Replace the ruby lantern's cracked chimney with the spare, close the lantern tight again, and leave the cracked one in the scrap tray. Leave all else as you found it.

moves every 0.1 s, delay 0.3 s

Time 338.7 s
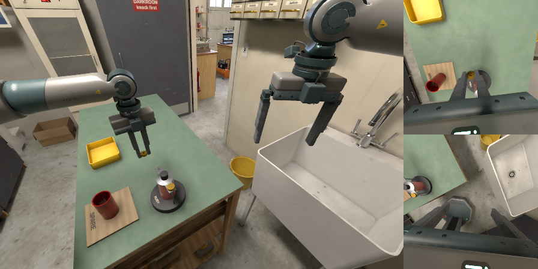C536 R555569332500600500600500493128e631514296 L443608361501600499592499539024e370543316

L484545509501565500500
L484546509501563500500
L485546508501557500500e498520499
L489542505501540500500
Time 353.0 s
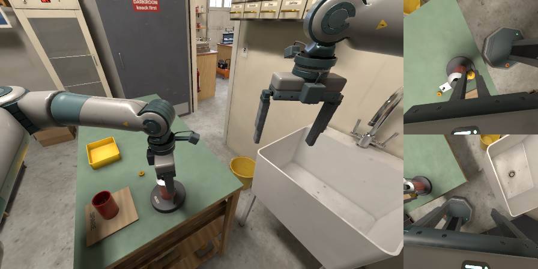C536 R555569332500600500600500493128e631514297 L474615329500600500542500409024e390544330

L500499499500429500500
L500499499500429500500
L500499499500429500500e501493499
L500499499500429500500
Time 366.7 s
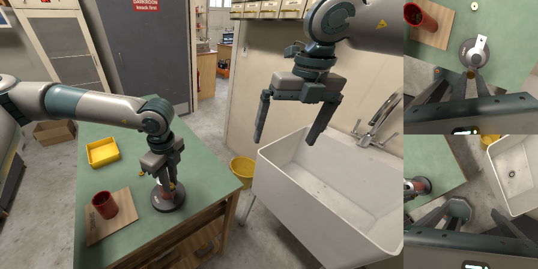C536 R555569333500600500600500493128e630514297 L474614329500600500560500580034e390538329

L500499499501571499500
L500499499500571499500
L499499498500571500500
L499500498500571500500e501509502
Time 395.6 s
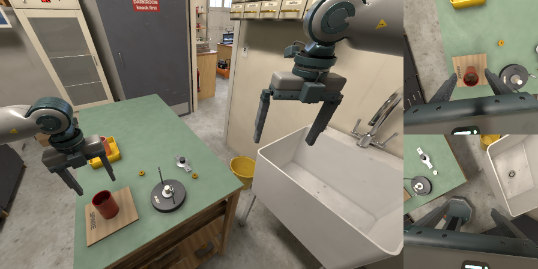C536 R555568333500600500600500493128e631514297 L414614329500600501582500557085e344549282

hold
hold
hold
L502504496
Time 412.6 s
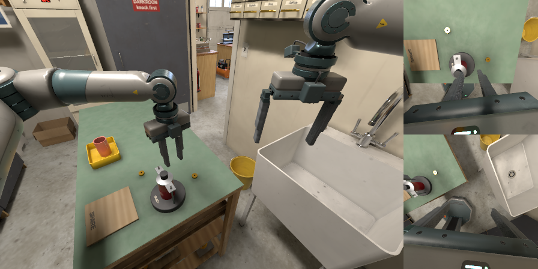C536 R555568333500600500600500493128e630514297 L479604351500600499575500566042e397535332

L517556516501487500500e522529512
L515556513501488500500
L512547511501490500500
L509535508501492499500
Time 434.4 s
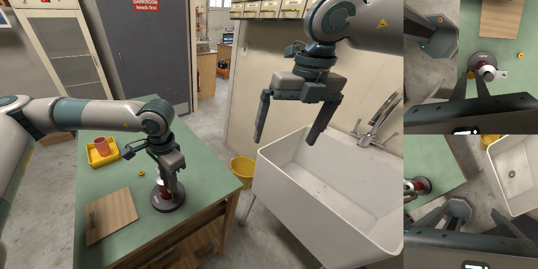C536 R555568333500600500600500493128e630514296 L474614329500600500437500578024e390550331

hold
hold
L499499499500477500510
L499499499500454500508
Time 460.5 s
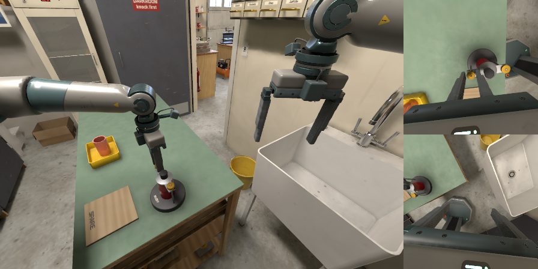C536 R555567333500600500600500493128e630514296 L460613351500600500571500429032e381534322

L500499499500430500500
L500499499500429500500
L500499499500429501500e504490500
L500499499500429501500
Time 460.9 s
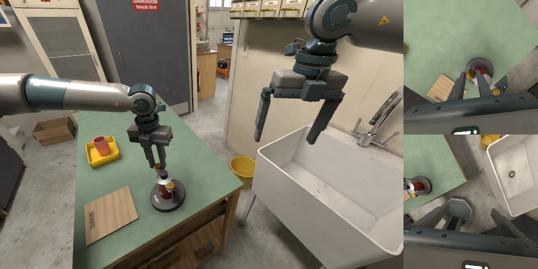C536 R555567333500600500600500493128e630514296 L460613351500600500600500504032e381531322

L500499499500429500500
L500499499500433500500
L499499499500452500500
L500499498500478500487
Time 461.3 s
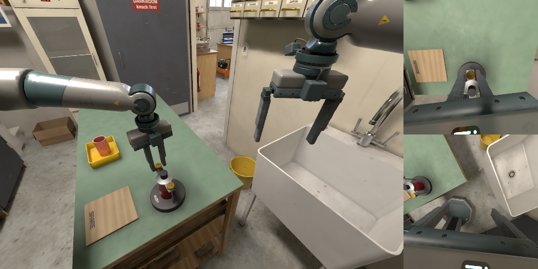C536 R555567333500600500600500493128e630514296 L460613351500600500564501577032e382528321

L500499499500515500500e501500501
L500499499500544500500
L500499499500563500500
L500499499501569500500e499508502
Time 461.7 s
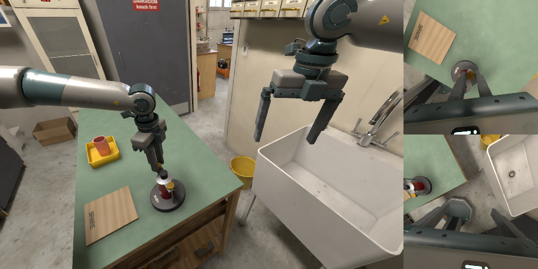C536 R555567333500600500600500493128e630514296 L460613350500600500529500596024e382527321

L500499499501570500493
L500499499500571500504
L500499499500571500500
L500499499500571500500e498510502
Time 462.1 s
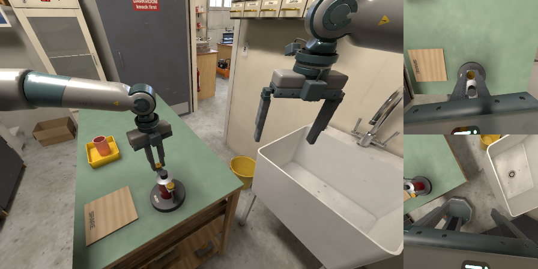C536 R555567333500600500600500493128e630514296 L460613350500600500584500555024e382529321

L500499499500571500500
L500499499500571500500e498507501
L500499499500571500500
L500499499500571500500
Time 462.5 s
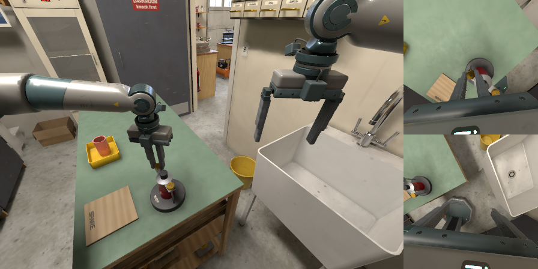C536 R555567332500600500600500493128e630514296 L460613350499600500597501475024e381532322

L500499499500571500500e498508501
L500499499500571500500
L500499499500571500500
L500499499500571500500e499506501
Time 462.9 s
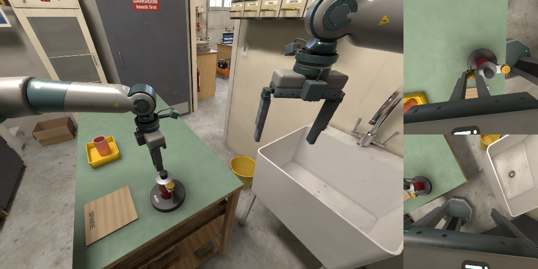C536 R555567333500600500600500493128e630514296 L460613350500600500547501411024e380534322

L500499499500571500500
L500499499500571500500
L500499499500571500500e501507502
L500499499500571500500
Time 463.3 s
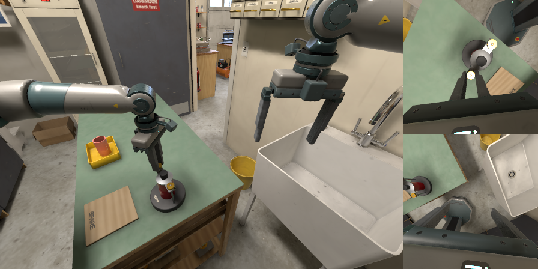C536 R555567333500600500600500493128e630514296 L460613350500600500466500406024e380537322

L500499499500571500500
L500499499500571500500e501506502
L500499499500571500500
L500499499500571500500
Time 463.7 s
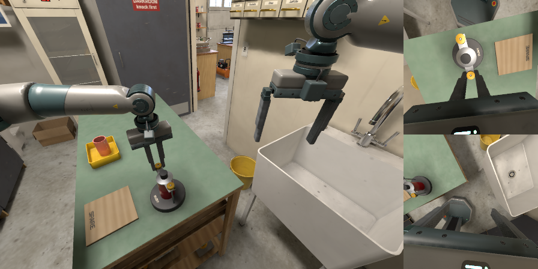C536 R555567333500600500600500493128e630514296 L460613350500600500404500472024e379540323

L500499499500571500500e501507502
L500499499500567500500
L500499499500548500500
hold
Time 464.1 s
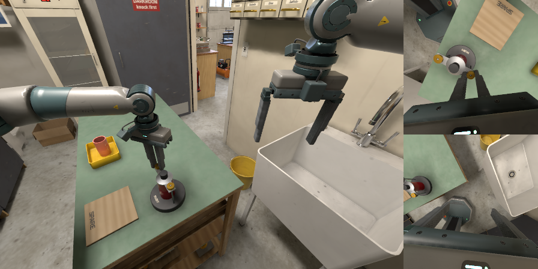C536 R555568333500600500600500493128e630514296 L460614350500600499415501552024e379542323

hold
L500499499501502500500
hold
hold
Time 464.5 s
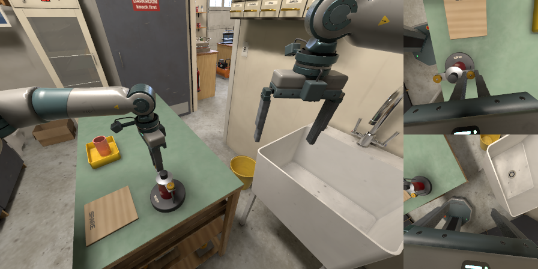C536 R555567333500600500600500493128e630514296 L460613350500600499443501582024e379543323

L500499499500500500500
L500499499500488500510
L500499499500465500507e503496501
L500499499500445500500
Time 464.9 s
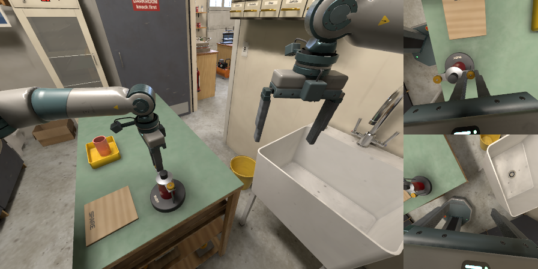C536 R555567333500600500600500493128e630514296 L460613350500600500444500583024e379543323

L500499499500433500500
L500499499500430500500e502493500
L500500499500429500500
L500499499500429500500
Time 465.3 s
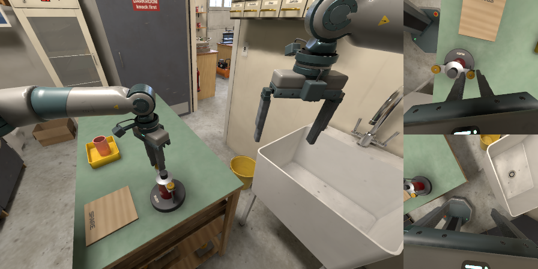C536 R555567333500600500600500493128e630514296 L460613351500600500415500553034e379542323

L500499499500429500500
L500499499500429500500e501495500
L500499499500429500500
L500499499500429500500e502492500
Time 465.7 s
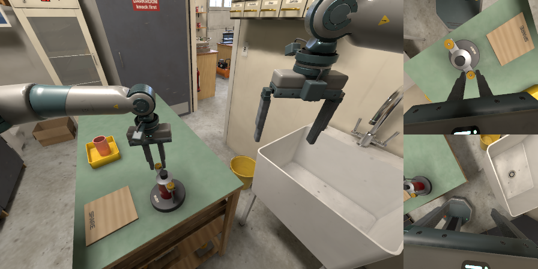C536 R555567333500600500600500493128e630514296 L460613351500600500407500463031e379539323

L500499499500429500500
L500499499500429500500
L500499499500429500500e502494500
L500499499500429500500
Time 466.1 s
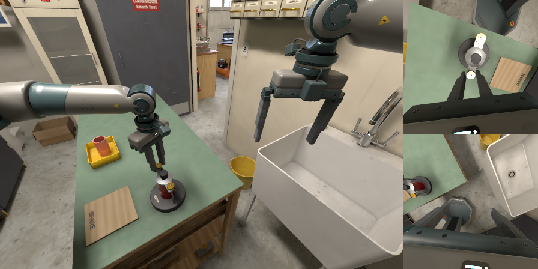C536 R555567333500600500600500493128e630514296 L460614351500600500465500406031e380537323

L500499499501429500500
L500499498501429500500e503493500
L500499498500429500500
L500499498500429500500
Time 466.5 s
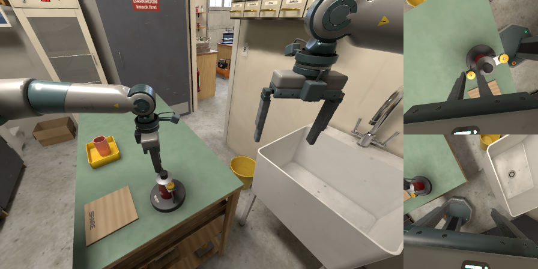C536 R555567333500600500600500493128e630514296 L460614351500600500545500411031e380535322

L500499499500429500500e503492500
L500499499500429500500
L500499499500429500500
L500499499500430500500e504492500
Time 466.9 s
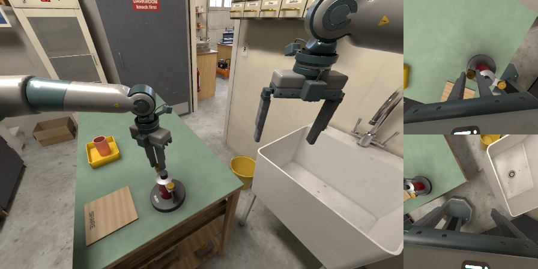C536 R555567333500600500600500493128e630514296 L460614350500600500593500464031e380533322

L500499499500430500500
L500499499500429500500
L500499499500429500500e505491500
L500499499500441501500
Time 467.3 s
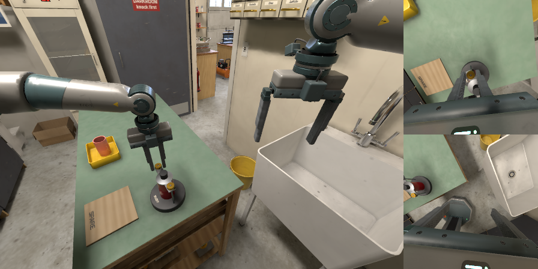C536 R555567333500600500600500493128e630514296 L460614350500600500590500544031e381530322

L500499499500464500500
L500499499500497500488
L500499499500530500500
L499499499500554500500e500508503
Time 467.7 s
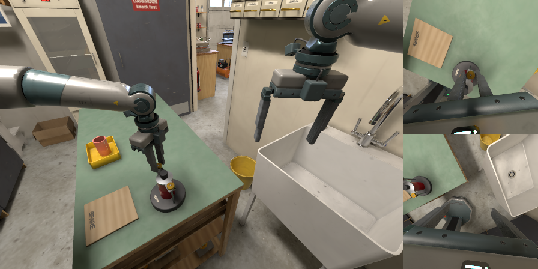C536 R555567333500600500600500493128e630514296 L460613350500600500534500594031e382527321

L500499499500566500500
L500499499500570500493
L500499499500571500504e499509502
L500499499500571500500
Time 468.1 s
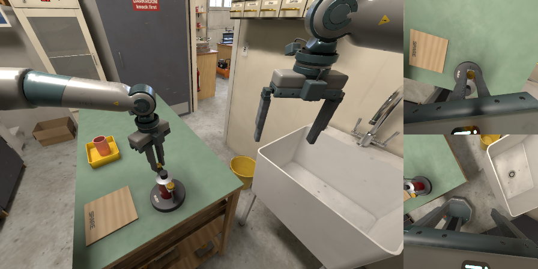C536 R555567333500600500600500493128e630514296 L460614350500600500563500578024e382528321

L500499499500571500500
L500499500500571500500e499508502
L500499500500571500500
L500499500500571500500
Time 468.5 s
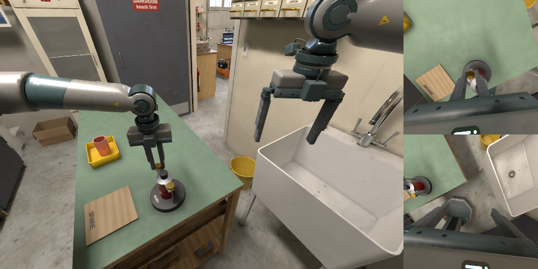C536 R555567333500600500600500493128e630514296 L460613350500600500600500496024e381532322

L500499499500571499500e499508501
L500499499500571499500
L500499499500571499500
L500499499500571500500e500508502
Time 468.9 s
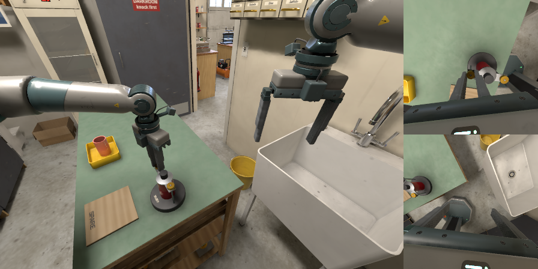C536 R555567333500600500600500493128e630514296 L460614350499600500564500423024e381534322

L501499499500571500500
L501499499500571500500
L501499499500571500500e500508502
L501499499500571500500
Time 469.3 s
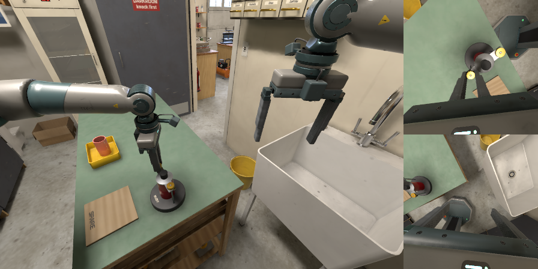C536 R555567333500600500600500493128e630514296 L460614350500600500487500401024e380537322

L500499499500571500500e500505501
L500499499500571500500
L500499499500571500500
L500499498500571500500e502505502
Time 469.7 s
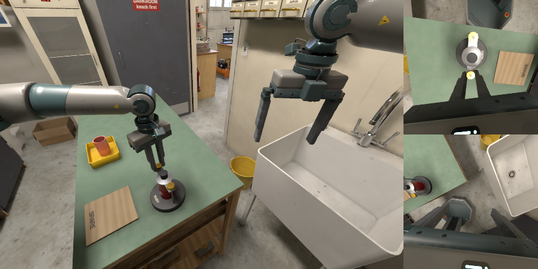C536 R555567332500600500600500493128e630514296 L460614350500600500424500435024e380539323

L500499498500571500500
L500499498500571500500
L500499498500571500500e502505502
L500499498500559500500
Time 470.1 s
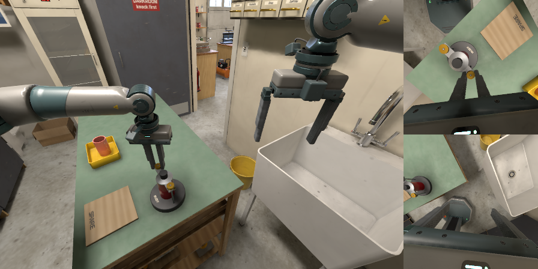C536 R555567332500600500600500493128e630514296 L460614350500600500401500512024e379541323

L500499499500537500500
hold
hold
hold
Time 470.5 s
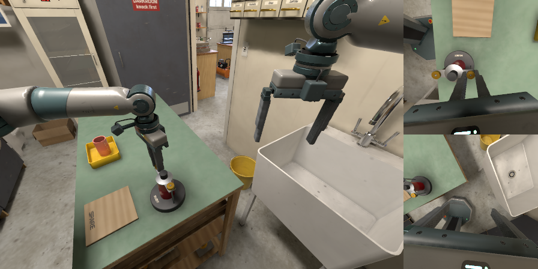C536 R555567332500600500600500493128e630514296 L460614350500600500440500580024e379542323

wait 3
L499499499
hold
hold
L499499499500477500510
L499499499500454500507
L499499499500436500500e501496500
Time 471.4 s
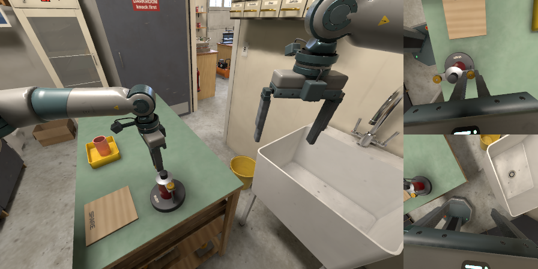C536 R555567333500600500600500493128e630514296 L460614351500600500443500582024e379542323

L500499499500431500500
L500499499500429500500
L500499498500429500500e501495500
L500499499500429500500
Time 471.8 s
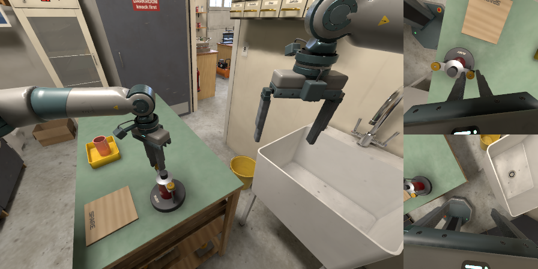C536 R555567333500600500600500493128e630514296 L459614351500600500406500535031e379541323

L500499499500429500500e501494500
L500500499500429499500
L500499499500429499500e503493500
L500499498500429500500
